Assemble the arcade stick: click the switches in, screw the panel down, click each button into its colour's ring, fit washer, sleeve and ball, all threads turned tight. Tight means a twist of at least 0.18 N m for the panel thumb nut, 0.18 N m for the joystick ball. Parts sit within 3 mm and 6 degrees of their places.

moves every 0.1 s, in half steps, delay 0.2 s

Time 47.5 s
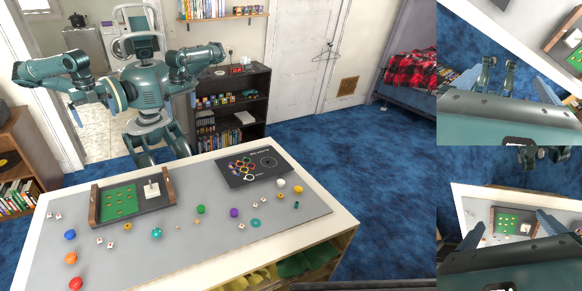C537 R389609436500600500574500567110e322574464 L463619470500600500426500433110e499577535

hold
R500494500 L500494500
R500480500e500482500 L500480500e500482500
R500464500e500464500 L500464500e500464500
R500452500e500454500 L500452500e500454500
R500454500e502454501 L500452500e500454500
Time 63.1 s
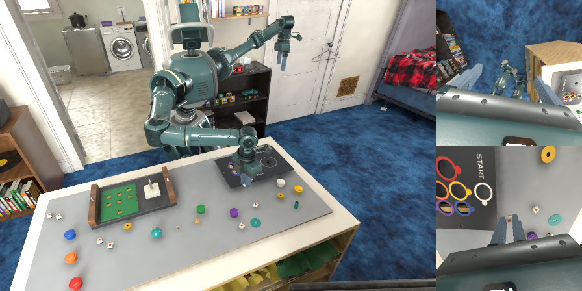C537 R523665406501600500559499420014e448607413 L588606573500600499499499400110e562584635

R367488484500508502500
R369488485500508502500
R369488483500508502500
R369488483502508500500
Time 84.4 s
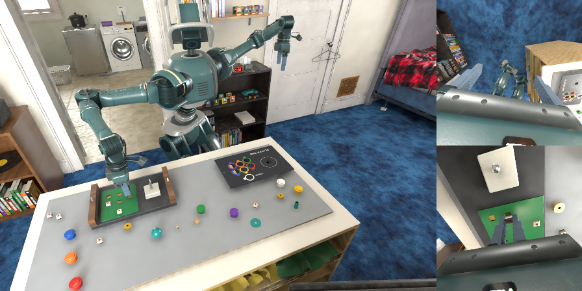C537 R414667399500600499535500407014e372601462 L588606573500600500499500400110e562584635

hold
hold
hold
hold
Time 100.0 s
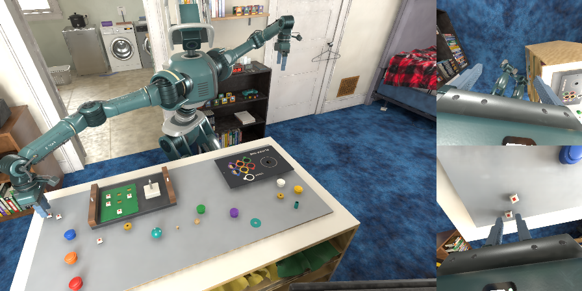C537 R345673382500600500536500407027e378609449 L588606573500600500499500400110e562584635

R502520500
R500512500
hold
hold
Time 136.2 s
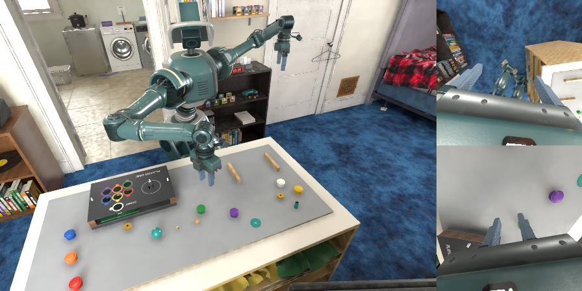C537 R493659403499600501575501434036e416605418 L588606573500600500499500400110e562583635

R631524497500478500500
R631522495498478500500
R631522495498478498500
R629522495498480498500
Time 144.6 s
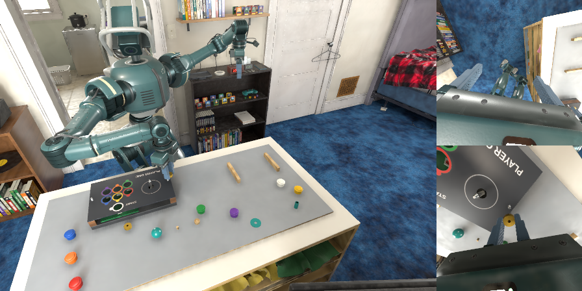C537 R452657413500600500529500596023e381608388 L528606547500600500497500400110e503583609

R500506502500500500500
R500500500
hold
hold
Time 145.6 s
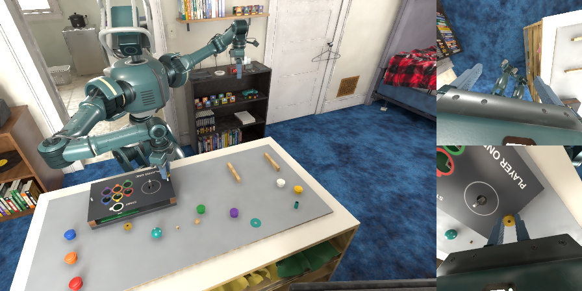C537 R450660415500600500521500598023e379609388 L528606547500600500497500400110e503583609

R500508498
R500510500
R500510500500502500500
R500510502
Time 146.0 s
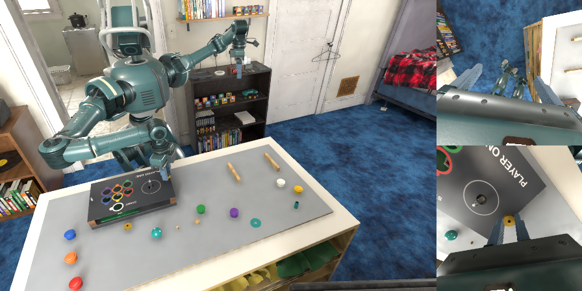C537 R450661414500600500523500597023e379609388 L528606547500600500497500400110e503583609

R500508500500500500500
R500508500
R500510500
R500510500
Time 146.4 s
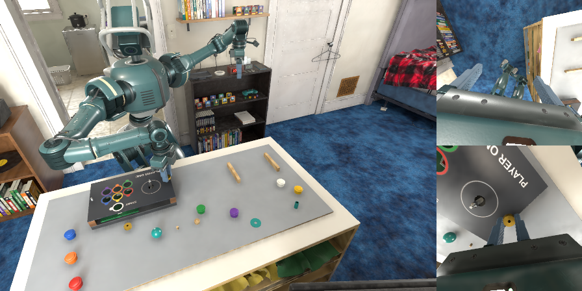C537 R450663414500600500523500597023e379610388 L528606547500600500497500400110e503583609

R500500500
hold
hold
hold
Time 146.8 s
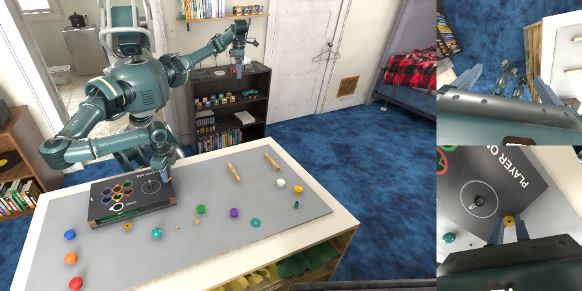C537 R450664414500600500523500597023e379610388 L528606547500600500497500400110e503583609

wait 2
R502500500500546500500
R502500500500594500500
R502500500500614500500
R502500500502616502500
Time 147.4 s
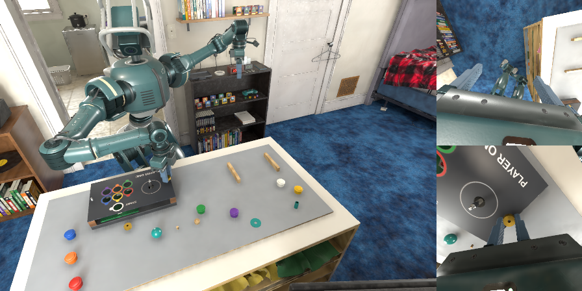C537 R450664414500600500534500594023e379610388 L528606547500600500497500400110e503583609

R502500500502616502500
R502500502500616500500
R502500502500616500500e500496500
R502500502500616500500
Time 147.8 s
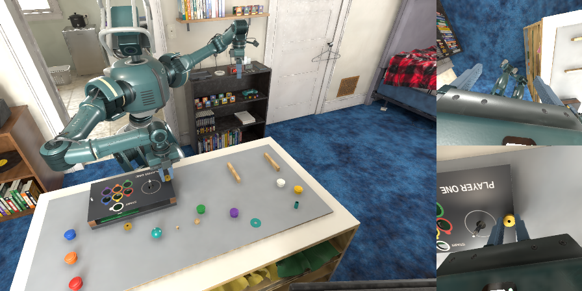C537 R450664414500600500592500538023e379612389 L528606546500600500497500400110e503583609

R502500502500616500500
R502500500502616502500
R502500500502616502500
R504500501502616500500
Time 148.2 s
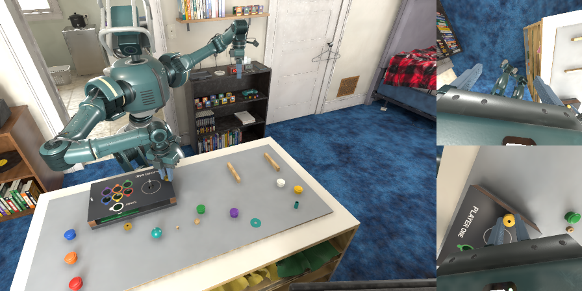C537 R450664414500600499590500457023e379611389 L528606546500600500497500400110e503583609

R504500501500616500500
R504500501500616500500e500496498
R504500501502616500500
R504500501502616500500
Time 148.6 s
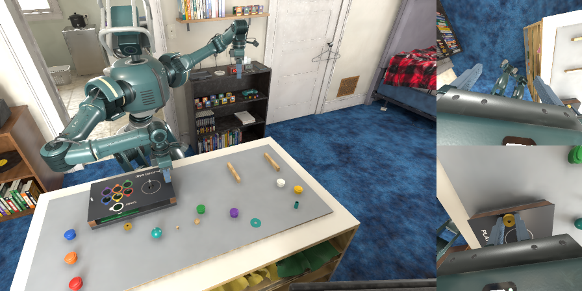C537 R450664414500600500528500404023e379613389 L528606547500600500497500400110e503583609

R504500501500616500500
R504500501500616500500
R504500501500616500500
R502500500500616500500
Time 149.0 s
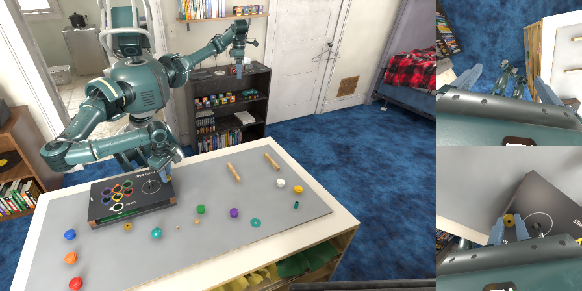C537 R450664414500600500448500415023e379613389 L528606547500600499497499400110e503584609

R502500498502616500500
R502500498502614502500e502498500
R502500498502614502500
R502500498500606502500
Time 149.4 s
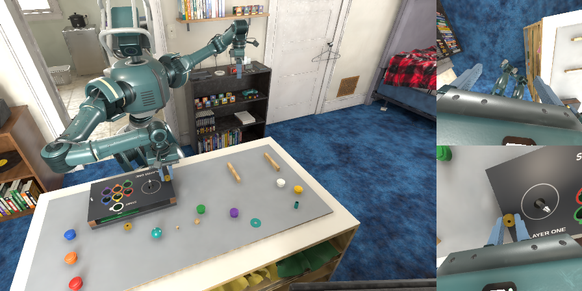C537 R450664414500600500402500481023e379614389 L528606547500600500497500400110e503584609

R502500498500568502500
R502500500500526500500
hold
R502500500500500500500
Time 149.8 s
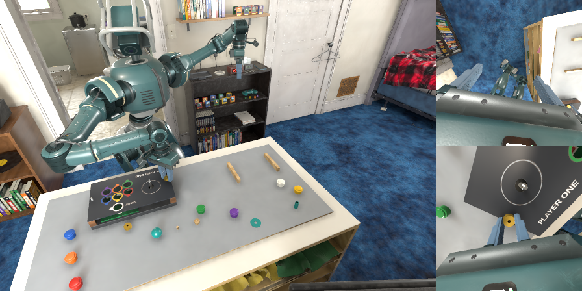C537 R450664414500600500412500548023e379614389 L528606547500600500497500400110e503583609

hold
R502500498500500500511
hold
hold
hold
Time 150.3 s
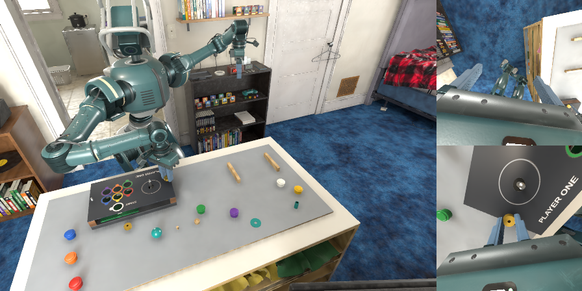C537 R450664414500600500414500550023e379614389 L528606547500600500497500400110e503583609

R498500500500492500500
R500500500500452500500
R500500500500410500500
R500500500500390498500
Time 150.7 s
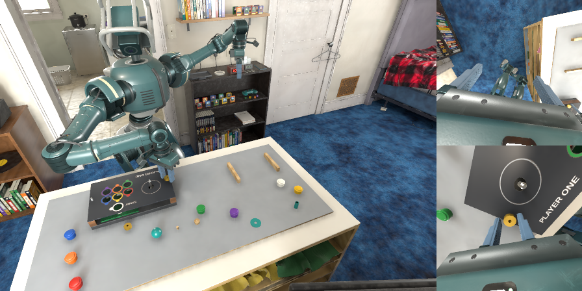C537 R450664414500600500413500549034e379614389 L528606547500600500497500400110e503583609

R500500500500386498500
R500500500500384498500e500494500
R500500500498384500500
R500500500498384498500
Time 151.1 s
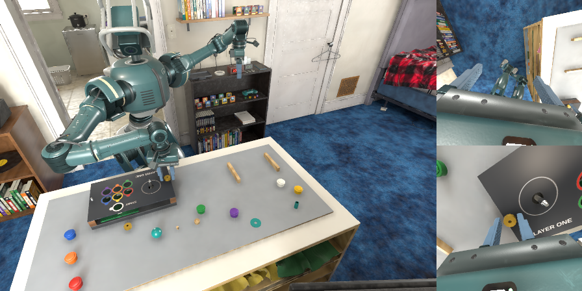C537 R450664414500600500402500479034e379614389 L528606547500600500497500400110e503583609

R500500502500384498500
R500500500500384500500
R500500500500384500500e500494498
R500500500500384498500
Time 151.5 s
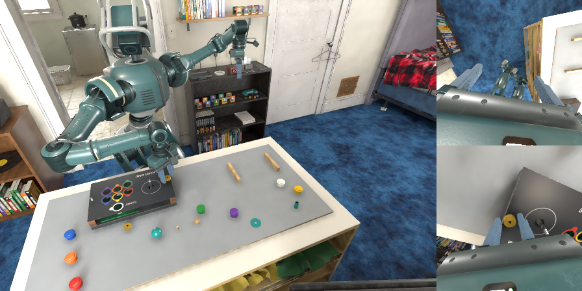C537 R450664414500600500450500413034e379613389 L528606547500600500497500400110e503583609

R500500500500384498500
R500500500500384498500
R500500500498384498500
R500500500498384498500e502494500
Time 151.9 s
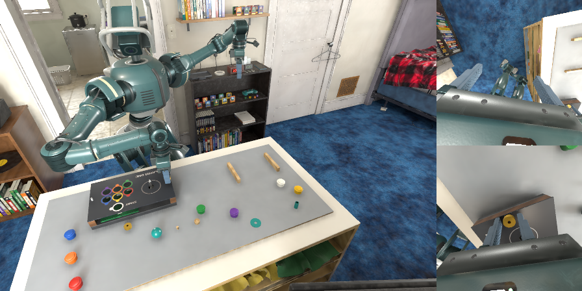C537 R450664414500600500521500402034e379612389 L528606547500600500497500400110e503583609

R500500500500384500500
R500500500500384500500
R500500500500384500500
R500500500500384498500
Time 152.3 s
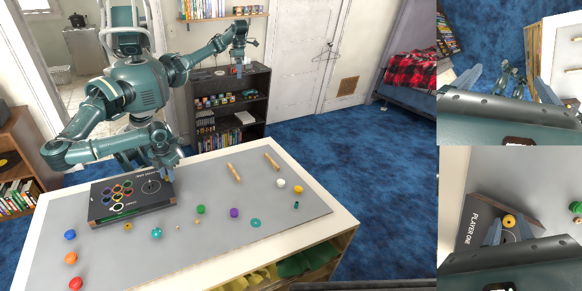C537 R450664414500600500591500459034e379612389 L528606547500600500497500400110e503583609

R500500500500384498500e500494500
R500500500500384498500
R500500500498384500500
R500500500498386500500
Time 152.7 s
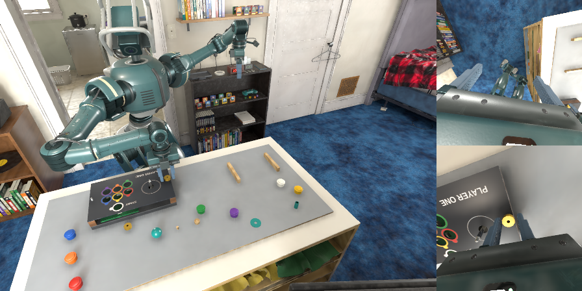C537 R450664414500600500595500531034e379611389 L528606547500600500497500400110e503583609

R500500500500392500500
R500500500500430500500
hold
R500500500500496500500
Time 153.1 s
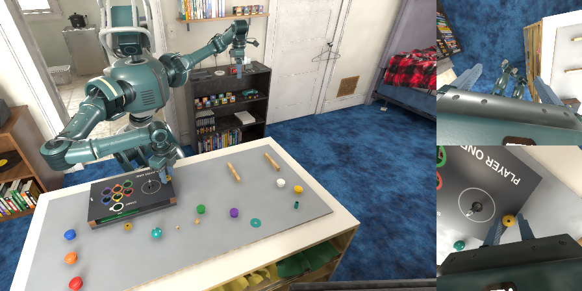C537 R450664414500600500533500594034e379611389 L528606547500600500497500400110e503583609

R500500500500500500466
hold
hold
hold
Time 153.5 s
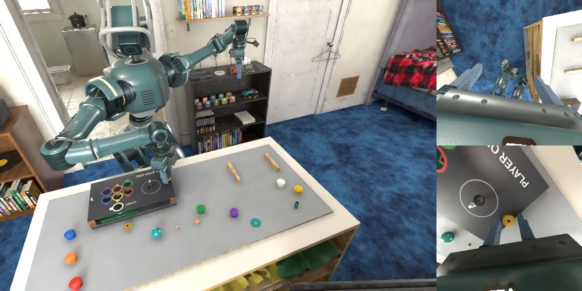C537 R450664414500600500522500598034e380611389 L528606547500600500497500400110e503583609

R500500502500508500500
R500500502500546500500
R500500502502588500500e500496500
R500500502502612500500
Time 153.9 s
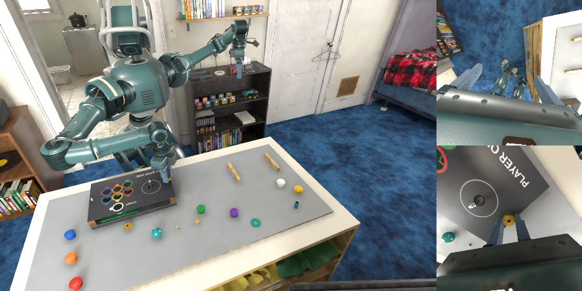C537 R450664414500600499524501597024e380611389 L528606546500600500497500400110e503583609

R500500502500616500500
R500500502502616500500
R500500502502616500500
R501500504502618502500
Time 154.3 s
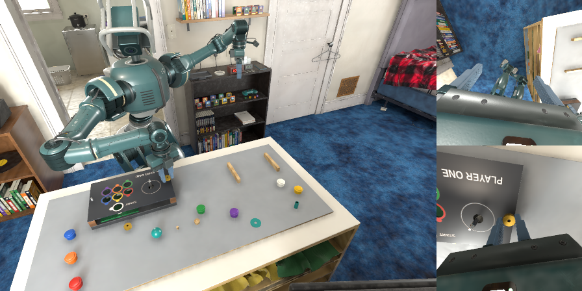C537 R450664414500600499581500558024e379611389 L528606546500600500497500400110e503583609

R501500504502618502500e502496498
R501500504502616500500
R504500503500616500500
R504500503502616500500
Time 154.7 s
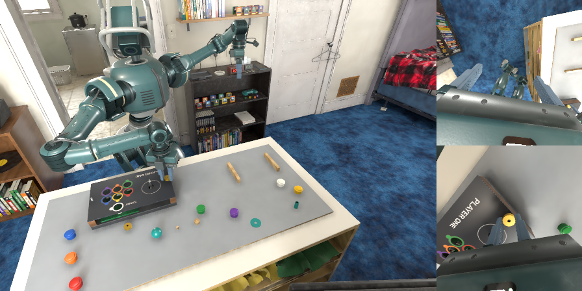C537 R450664414500600500598500478024e379611389 L528606546500600500497500400110e503583609

R504500503502616500500
R504500503502616500500
R506500503502616500500
R506500501502618500500
